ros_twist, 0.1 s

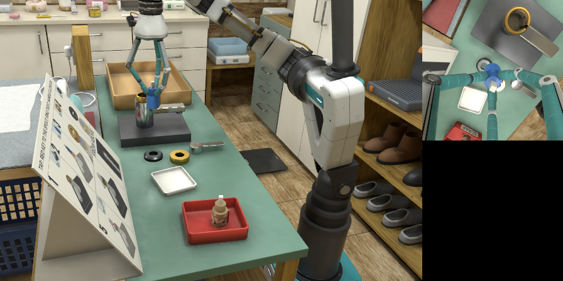R 553 -87 187, 0 1 -100, -99 -14 0, 18, tips 0 -15 198, 14 7 199, -14 7 199. Base. Camera 598 908 585, -18 -86 -48, -98 18 5

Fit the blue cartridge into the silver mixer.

twist: {linear: {x: 0.043, y: -0.201, z: 0.014}, angular: {x: -0.02, y: 0.00, z: -0.06}}
gripper: {position: 0.004}
thumb: {thumb_x: 0.000, thumb_y: 0.000, thumb_z: 0.000}
index: {index_x: 0.000, index_y: 0.000, index_z: 0.000}
middle: {middle_x: 0.000, middle_y: 0.000, middle_z: 0.000}
cmd_vel: {linear: {x: 0.000, y: 0.000}, angular: {z: 0.00}}
